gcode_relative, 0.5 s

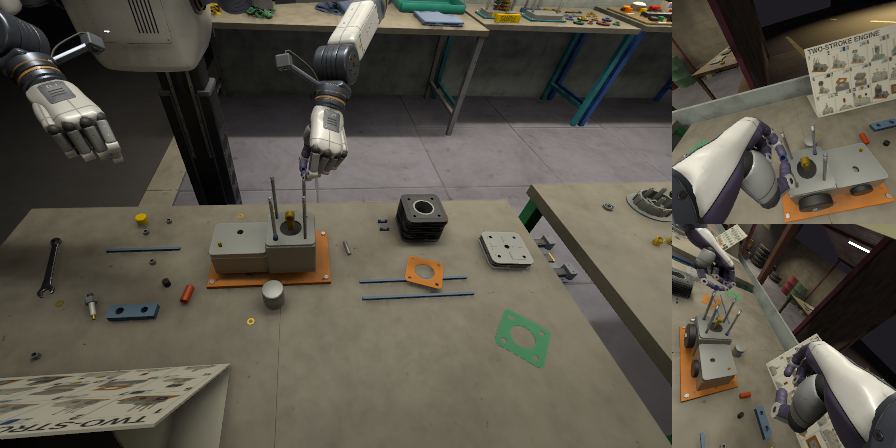R 510 59 287, 18 19 -97, 68 68 26, 10, tips 18 30 106, 18 65 108, 6 44 74, -10 40 66, -22 39 59. L 482 382 230, 11 -38 -92, -98 -17 -5, 1, tips 17 -34 106, 19 -56 108, 6 -45 63, -10 -42 57, -22 -42 51. Base. Camera 993 387 626, -69 9 -72, 8 100 5

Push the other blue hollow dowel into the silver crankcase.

T1 G91 G1 X0.0 Y0.0 Z0.0 A0.0 B0.0 C0.0 S9.4
T2 G91 G1 X-0.2 Y-0.1 Z-6.8 A0.0 B0.0 C0.0 S0.0
